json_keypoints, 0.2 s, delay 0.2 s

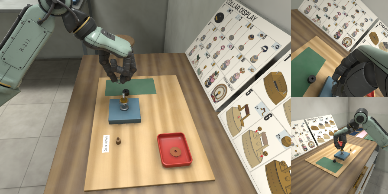R 767 175 121, 2 -5 -100, 98 -20 3, 8, tips 19 41 149, 31 68 150, 8 68 150, -14 49 72. Camera 686 -341 480, 24 72 -65, 96 -30 3
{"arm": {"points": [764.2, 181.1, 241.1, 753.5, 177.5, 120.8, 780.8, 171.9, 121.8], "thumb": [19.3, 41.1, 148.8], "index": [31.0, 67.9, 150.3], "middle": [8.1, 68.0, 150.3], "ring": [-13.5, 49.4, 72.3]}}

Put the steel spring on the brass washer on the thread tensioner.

{"arm": {"points": [767.2, 132.6, 240.3, 759.8, 127.9, 120.2, 779.4, 123.9, 120.8], "thumb": [19.9, 47.8, 147.6], "index": [30.6, 64.7, 149.4], "middle": [7.9, 66.1, 149.4], "ring": [-13.5, 49.2, 73.1]}}
